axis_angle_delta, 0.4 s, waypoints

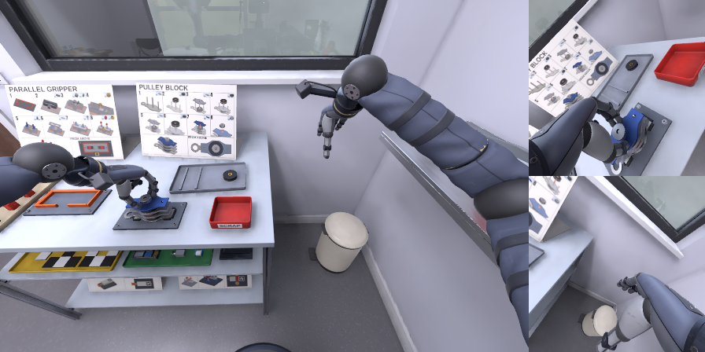R 619 -112 203, 0 0 -100, 100 0 0, 96, tips 15 -12 123, 21 106 124, 4 106 125, -13 107 122, -28 104 102. L 455 388 87, -1 1 -100, -96 29 1, 32, tips 15 -23 125, 24 -71 125, 6 -70 126, -10 -40 63, -22 -40 56. Base. Camera 133 9 490, 74 8 -66, 11 -99 0

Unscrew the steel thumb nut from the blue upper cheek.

right position: 0.0 0.0 0.0
left position: 0.1 0.0 0.0; rotation: -0.01 0.00 -1.00 41.7; gripper: 3.3; thumb: 0.0 0.1 0.0; index: 0.0 0.0 0.0; middle: -0.1 0.1 0.0; ring: 0.0 0.0 0.2; little: 0.0 0.0 0.2
base: 0.0 0.0 0.0
